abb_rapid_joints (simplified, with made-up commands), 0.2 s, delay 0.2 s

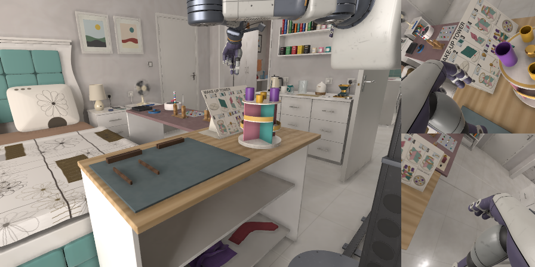R joints 106 96 -65 129 -86 92 -146, 370 -390 542, 0 0 -100, 100 0 0, 96, tips 15 -12 123, 21 106 124, 4 106 125, -13 107 122, -28 104 102. L joints 87 66 -85 124 71 -61 33, 499 201 373, 0 0 -100, -87 50 0, 73, tips 15 -3 125, 23 -90 126, 6 -91 126, -10 -40 66, -21 -39 60. Torso joints 858. Base. Camera -324 876 403, 82 -49 -29, -51 -86 -3
T_ROB_R: MoveAbsJ [106.0,96.0,-65.0,129.0,-85.7,91.7,-146.5], v10, fine, tool0;
T_ROB_R: g_MoveTo 96.0;
T_ROB_R: Set_thumb [14.9,-12.0,123.1];
T_ROB_R: Set_index [21.1,105.6,124.2];
T_ROB_R: Set_middle [3.9,106.3,125.3];
T_ROB_R: Set_ring [-12.5,106.7,121.6];
T_ROB_R: Set_little [-28.1,104.4,102.2];
T_ROB_L: MoveAbsJ [87.0,65.5,-84.7,123.6,71.1,-60.6,32.9], v10, fine, tool0;
T_ROB_L: g_MoveTo 72.7;
T_ROB_L: Set_thumb [15.1,-2.9,124.6];
T_ROB_L: Set_index [23.3,-90.5,125.8];
T_ROB_L: Set_middle [6.3,-90.7,125.6];
T_ROB_L: Set_ring [-10.0,-39.9,66.2];
T_ROB_L: Set_little [-21.1,-38.7,59.9];
Set_torso [857.6];
Set_base [0.0,0.0,0.0];

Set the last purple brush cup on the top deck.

T_ROB_R: MoveAbsJ [105.9,96.0,-65.1,129.0,-85.8,91.7,-146.6], v10, fine, tool0;
T_ROB_L: MoveAbsJ [84.5,71.3,-84.5,119.9,74.9,-56.5,22.8], v150, fine, tool0;
T_ROB_L: g_MoveTo 72.2;
T_ROB_L: Set_thumb [14.6,-3.3,124.5];
T_ROB_L: Set_index [23.2,-90.7,125.8];
T_ROB_L: Set_middle [6.3,-90.9,125.6];
T_ROB_L: Set_ring [-10.1,-40.0,66.3];
T_ROB_L: Set_little [-20.8,-38.6,59.9];
Set_base [0.0,0.1,0.0];
